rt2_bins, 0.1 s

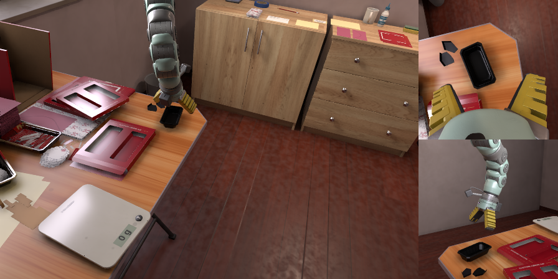R 168 -62 850, -27 -30 -92, -68 73 -4, 87. Camera 489 740 1403, -39 -67 -63, -89 44 9

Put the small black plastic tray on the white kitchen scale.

0 129 120 126 129 129 141 1
